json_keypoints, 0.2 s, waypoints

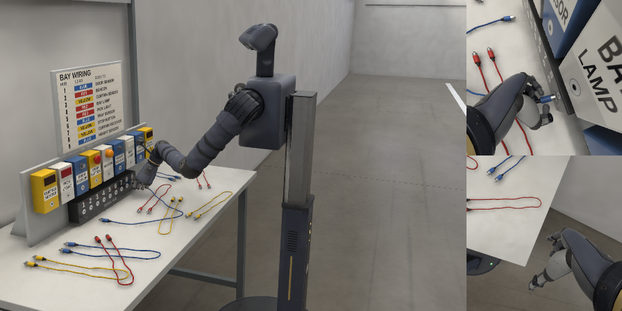R 315 -490 208, -50 21 -84, 84 -11 -53, 72, tips 15 -12 123, 15 106 124, 6 43 74, -10 40 67, -22 39 60. L 634 30 40, 55 -36 -75, -1 -91 42, 12, tips 18 -28 107, 17 -66 108, 7 -44 71, -10 -40 66, -22 -40 57. Base. Camera -436 1805 803, 31 -91 -29, -95 -33 2
{"right": {"points": [375.0, -515.8, 308.3, 276.2, -484.9, 232.2, 353.1, -495.3, 183.4], "thumb": [15.1, -12.3, 123.0], "index": [15.3, 105.6, 123.7], "middle": [6.0, 43.2, 74.0], "ring": [-9.7, 39.7, 66.6], "little": [-21.6, 39.3, 59.7]}, "left": {"points": [567.5, 72.5, 130.7, 633.9, 15.4, 47.1, 634.2, 44.3, 33.7], "thumb": [17.7, -27.9, 106.7], "index": [17.3, -66.0, 107.7], "middle": [6.5, -43.8, 71.4], "ring": [-9.9, -40.3, 65.6], "little": [-21.8, -39.8, 57.2]}, "base": [0.0, 0.0, 0.000]}

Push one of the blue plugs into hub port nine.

{"right": {"points": [374.2, -515.4, 308.8, 275.5, -484.5, 232.6, 352.4, -495.0, 183.9], "thumb": [14.9, -11.9, 123.1], "index": [15.4, 105.7, 124.1], "middle": [6.0, 43.0, 74.5], "ring": [-9.8, 39.8, 66.4], "little": [-21.5, 39.3, 59.6]}, "left": {"points": [556.6, 73.0, 142.9, 622.7, 15.7, 59.2, 623.1, 44.6, 45.8], "thumb": [17.4, -28.4, 106.4], "index": [17.5, -65.3, 107.6], "middle": [6.5, -44.0, 73.6], "ring": [-9.9, -40.2, 68.3], "little": [-21.5, -39.8, 58.2]}}
